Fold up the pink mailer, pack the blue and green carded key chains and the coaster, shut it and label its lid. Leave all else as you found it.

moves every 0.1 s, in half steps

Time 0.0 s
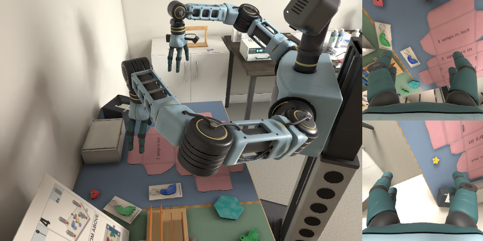C536 R492619515500600500466500406111t519434631i519566631m481566631r481434631e566577532 L466632406500600500534500594112t519566631i519434631m481434631r481566631e507588341

R503498501t500501500i500499500m500499500r500501500 L503498501t500499500i500501500m500501500r500499500
R503494501t500512500i500488500m500488500r500512500 L502492499t500488500i500512500m500512500r500488500
R502484499 L502484499
R503482498t500511499i500489499m500489499r500511499 L502480499t500489500i500511500m500511500r500489500
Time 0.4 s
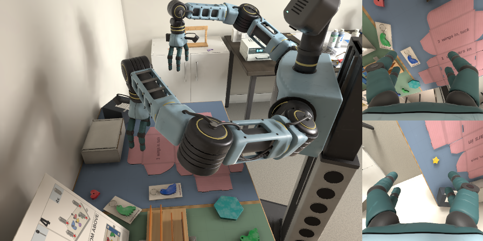C536 R492618515500600500466500406094t519445631i519556632m481556632r481444632e566577532 L466631405500600500534500594095t519555631i519444631m481444631r481556631e507588342

Rt500511499i500490499m500490499r500510499 Lt500489500i500511500m500511500r500489500
R503492501t500512500i500489500m500489500r500511500 Lt500489500i500511500m500511500r500489500
Rt500513500i500488500m500488500r500512500 Lt500489500i500511500m500511500r500489500
Rt500513500i500488500m500488500r500512500 Lt500489500i500511500m500511500r500489500
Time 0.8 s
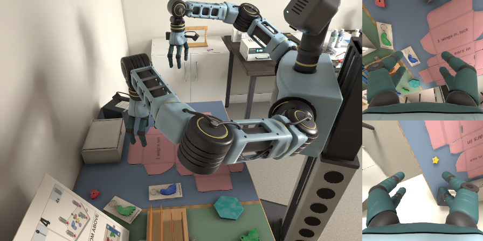C536 R492617515500600500466500406067t519460631i519543631m481543631r481457631e566577532 L465629405500600500534500594070t519542631i519456631m481456631r481544631e507587342

Rt500512500i500488500m500488500r500512500 Lt500489500i500511500m500511500r500489500
Rt500512500i500488500m500488500r500512500 Lt500489500i500511500m500511500r500489500
Rt500512500i500488500m500488500r500512500 Lt500488500i500511500m500512500r500488500
R504498500t500512500i500488500m500488500r500512500 L504498500t500488500i500512500m500512500r500488500
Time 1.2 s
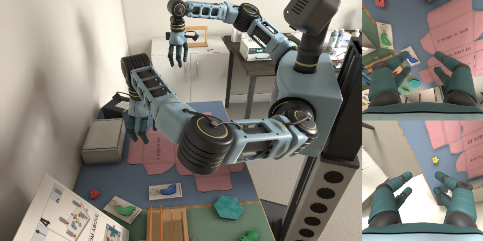C536 R492617515500600500466500406038t519475631i519530631m481530631r481470631e566576532 L466629405500600500534500594043t519528632i519469632m481469632r481531632e507587342

Rt500505500i500488500m500488500r500512500 Lt500488500i500512500m500512500r500488500
Rt500505500i500495500m500495500r500505500 L504498500t500494499i500512499m500511499r500489499
R504498500t500503500i500494500m500494500r500506500 Lt500496499i500506499m500506499r500494499
Rt500503500i500495499m500495499r500505499 Lt500497499
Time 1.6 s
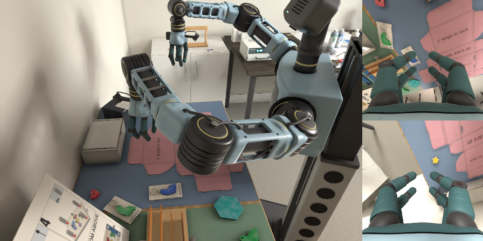C536 R493616515500600500466500406023t519481631i519521631m481521631r481479631e566576532 L466629405500600500534500594023t519519631i519480631m481480631r481520631e507587342

Rt500509497i500484495m500484495r500516495 Lt500494499i500507498m500507498r500493498
Rt500504499i500494498m500494498r500506498 Lt500501500i500501500m500501500r500499500
Rt500498501i500502501m500502501r500498501 Lt500496499i500508498m500508498r500492498
R502492499e496494498 L503492501t500502501i500499501m500499501r500501501e499492503
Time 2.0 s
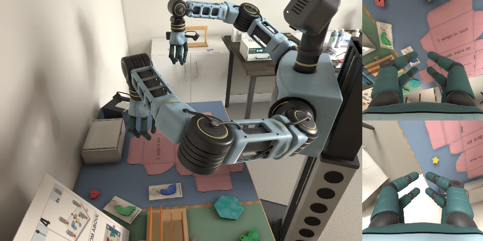C536 R493616515500600500466500406014t519484631i519515630m481515630r481485630e566576532 L466629405500600500534500594015t519516630i519485630m481485630r481515630e507587342

R502482499t500497501e496484498 L503480501e499482503
R502468499e496468498 L503466501e499468503
R504454500e497456499 L502452499e499456503
R504440500e496446498 L502440499e499446503
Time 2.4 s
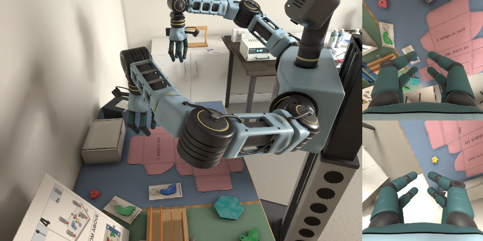C536 R493611515500600500466500406019t519482631i519518631m481518631r481482631e566572532 L466624405500600500534500594019t519518631i519482631m481482631r481518631e507583342

R503430501e497440495 L502432499e498440504
R503430501e495440496 L504430500e499438505
R502436499e495440496 L503436501e498440504
R502440499e496442498 L503440501e499440503
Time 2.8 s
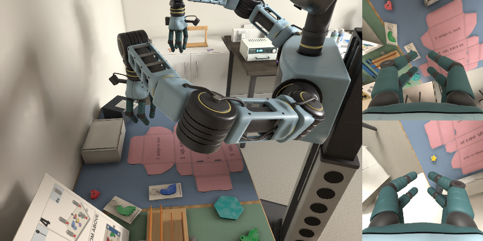C536 R493600515500600500466500406019t519482631i519518631m481518631r481482631e566563531 L466613405500600500534500594019t519518631i519482631m481482631r481518631e507573342

R502442499e496442498 L503442501e499442503
R503442501e496444498 L502440499e499442503
R504440500e496444498 L502440499e499444503
R504444500e497446499 L502444499e499446503
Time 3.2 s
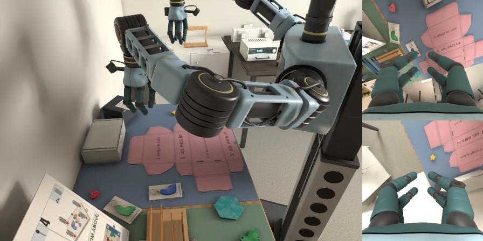C536 R493591515500600500466500406019t519482631i519518631m481518631r481482631e566553531 L466604405500600500534500594019t519518631i519482631m481482631r481518631e507564342

R504444500e497446499 L503444501e498446504
R502446499e496446498 L503444501e499446503
R502446499e496446498 L503444501e499446503
R502444499e496446498 L504444500e499444503
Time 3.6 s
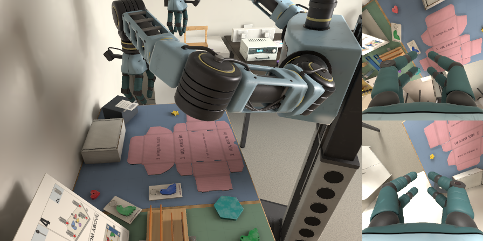C536 R493582515500600500466500406019t519482631i519518631m481518631r481482631e566544531 L466595406500600500534500594019t519518631i519482631m481482631r481518631e507555342

R503444501e497446499 L503444498e499444503
R504442500e497446499 L503442498e499444503
R504444500e497446499 L502444499e498446504
R503448501e497448499 L503450501e498446504
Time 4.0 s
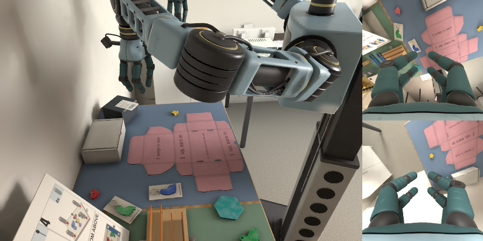C536 R493573515500600500466500406019t519482631i519518631m481518631r481482631e566535531 L466586405500600500534500594019t519518631i519482631m481482631r481518631e507546342

R503458501e498452501 L503460501e497452502
R503472501e498466501 L503472501e498466501
hold
hold
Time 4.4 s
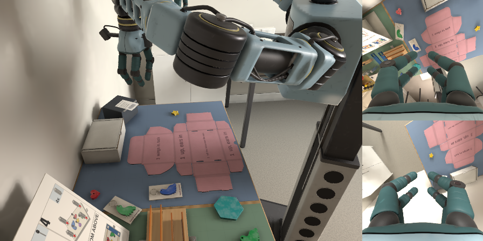C536 R493569515500600500466500406019t519482631i519518631m481518631r481482631e566529532 L466582405500600500534500594019t519518631i519482631m481482631r481518631e507540342

hold
hold
B500499503
B499494514
B497486530
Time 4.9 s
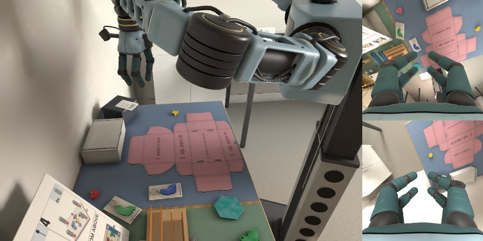C536 R491569513500600500468500405019t519482631i519518631m481518631r481482631e565529532 L467582403500600500532500595019t519518631i519482631m481482631r481518631e508539341

B496478547
B495472560
B495468568
B494466572
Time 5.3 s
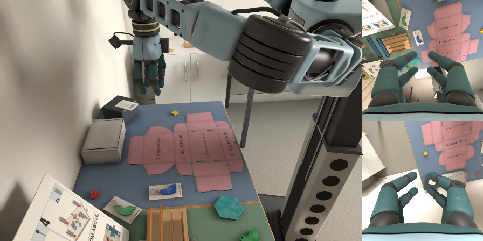C536 R483569504500600500485500401019t519482631i519518631m481518631r481482631e554529535 L478581391500600500515500599019t519518631i519482631m481482631r481518631e528539337

B495467571
B495470566
B496474556
B497481542
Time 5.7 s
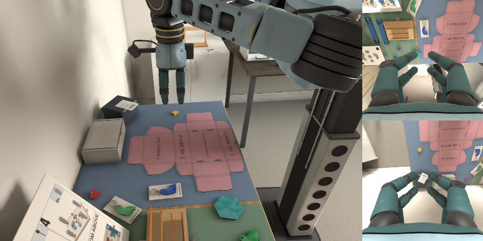C536 R476569492500600500503500400019t519482631i519518631m481518631r481482631e539529535 L491582380500600500497500600019t519518631i519482631m481482631r481518631e551539336

B498488525
hold
hold
hold
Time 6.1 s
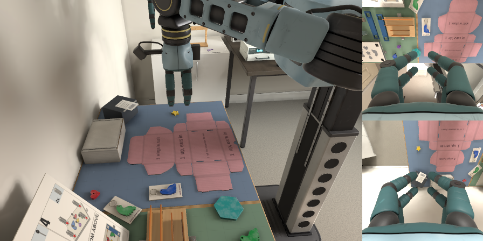C536 R475569490500600500506500400019t519482631i519518631m481518631r481482631e536529534 L493582379500600500494500600019t519518631i519482631m481482631r481518631e556539336

hold
hold
L504498502
hold
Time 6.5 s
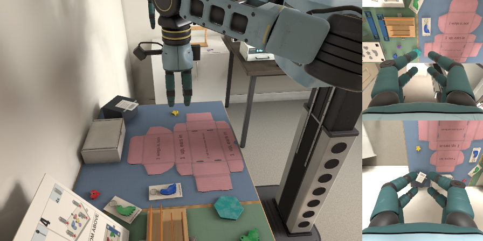C536 R475569490500600500506500400019t519482631i519518631m481518631r481482631e536529535 L493582379500600500494500600019t519518631i519482631m481482631r481518631e556539336

R503500501
hold
hold
hold
hold
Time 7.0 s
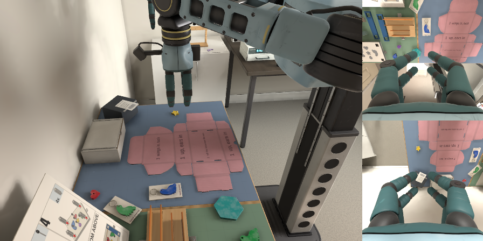C536 R475569490500600500506500400019t519482631i519518631m481518631r481482631e536529534 L493582379500600500494500600019t519518631i519482631m481482631r481518631e556539336

R503500501
R505506492495494499500
R509516476485484495500
R517528455469472491500e494518506
R525540429453458489500e492528510
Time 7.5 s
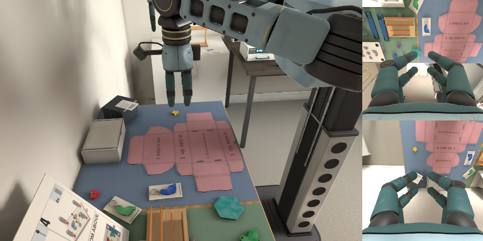C536 R476571487503600494513493401019t519482631i519518631m481518631r481482631e535530535 L493582379500600500494500600019t519518631i519482631m481482631r481518631e556539336

R532546406434448488500e492538517
R540542384415442491500e490548522
R545528370395442496500e491558527
R541508363378448504500e495566531
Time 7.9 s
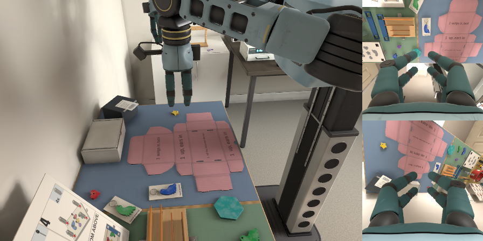C536 R481578469516589457539455420019t519482631i519518631m481518631r481482631e534537538 L493582379500600500494500600019t519518631i519482631m481482631r481518631e556539336

R528482368367464513500e497578534
R504462387361488522500e501582537
R470452420364518527500e509588541
R431460460377550528500e517590543
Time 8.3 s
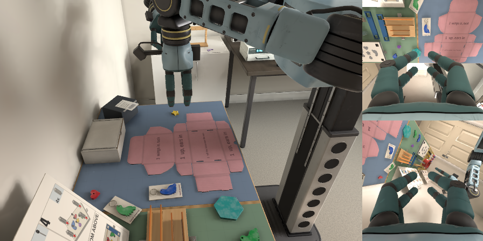C536 R484573448519540411553419475019t519482631i519518631m481518631r481482631e534548544 L493582379500600500494500600019t519518631i519482631m481482631r481518631e556540336

R395490505401580525500e526588547
R374540551434602515500e536588548
R373606587468612498500e543580547
R395674613506610480500e549576545
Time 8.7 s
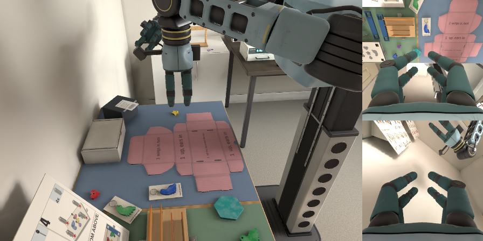C536 R464574451472496404555417488019t519482631i519518631m481518631r481482631e539562551 L493582379500600500494500600019t519518631i519482631m481482631r481518631e556539336

R441732623537594461500e551568541
R484746613559570455500e543560532
R520730591571540455500e533546520
R549702566572512456500e522536510
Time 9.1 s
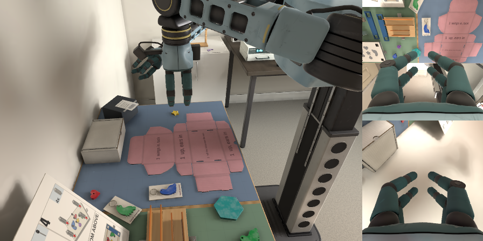C536 R456610470435526428524418449019t519482631i519518631m481518631r481482631e546571557 L493581379500600500494500600019t519518631i519482631m481482631r481518631e556539336

R575674546566488455500e514530503
R596646526556472457500e514526503
R595608510544460464500e506522499
R566562497531456479500e497520490
